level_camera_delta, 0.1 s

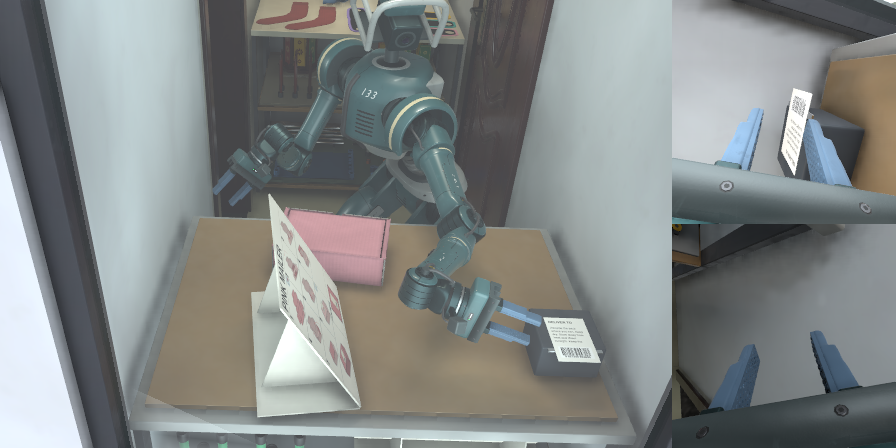R -252 980 1531, -67 69 -28, -64 -72 -27, 50. L 378 836 898, 95 21 -25, -20 98 5, 40. Base. Camera 1769, 2 57 82, 100 -4 0

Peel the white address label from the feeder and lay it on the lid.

R500500500 L515534488498501490481 B500500500
